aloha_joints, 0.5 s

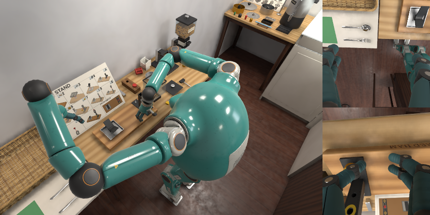R joints 95 21 -88 108 69 -81 20, 341 68 60, 18 1 -98, 0 100 1, 39, tips 0 -27 145, 12 30 146, -12 30 147. L joints -31 109 66 93 -69 110 -75, 333 494 380, 0 -1 -100, 0 -100 1, 126, tips 0 75 145, 12 -74 147, -12 -74 147. Torso joints 469. Base. Camera -196 552 1059, 40 -48 -79, -73 -68 4
[-0.541, 1.896, 1.160, 1.628, -1.205, 1.925, -1.301, 1.00, 0.000, 0.075, 0.145, 0.012, -0.074, 0.147, -0.012, -0.074, 0.147, 1.653, 0.359, -1.529, 1.886, 1.210, -1.410, 0.346, 0.31, 0.000, -0.027, 0.145, 0.012, 0.030, 0.146, -0.012, 0.030, 0.147, 0.469, 0.000, 0.000, 0.000]

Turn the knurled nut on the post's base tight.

[-0.541, 1.897, 1.160, 1.628, -1.204, 1.925, -1.299, 1.00, 0.000, 0.075, 0.145, 0.012, -0.074, 0.147, -0.012, -0.074, 0.147, 1.649, 0.383, -1.522, 1.824, 1.222, -1.386, 0.260, 0.35, 0.000, -0.032, 0.146, 0.012, 0.030, 0.146, -0.012, 0.030, 0.146, 0.469, 0.000, 0.000, 0.000]
